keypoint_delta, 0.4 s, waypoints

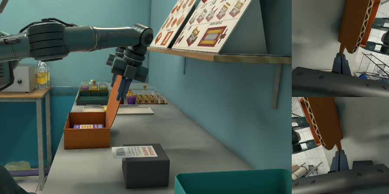R -76 176 890, -29 95 6, 95 28 16, 2. L -129 178 1168, -25 96 -16, -95 -27 -15, 2. Base. Camera 361, 1 19 98, 100 -4 0

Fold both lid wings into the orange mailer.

R491493502527509507519504499 L480493497531509499520504507 B500500500
